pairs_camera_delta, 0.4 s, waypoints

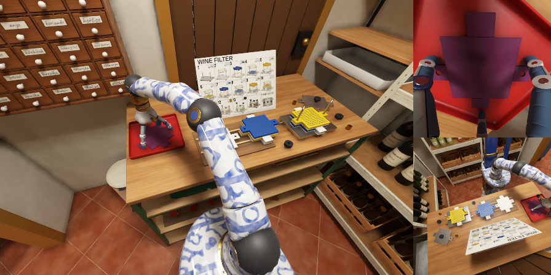R -259 -23 797, 1 67 74, -95 23 -20, 142, tips 0 -89 143, 76 43 144, -76 43 143. Base. Camera 593, 0 -67 -74

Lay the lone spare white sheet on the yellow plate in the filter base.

position x=+5 y=-16 z=-19 rotation rx=+0.0 ry=+0.4 rz=+0.4 thumb thumb_x=+0 thumb_y=-2 thumb_z=-2 index index_x=+3 index_y=+2 index_z=-2 middle middle_x=-3 middle_y=+2 middle_z=-2 | base forward=+0 left=+0 turn_left=+0.0
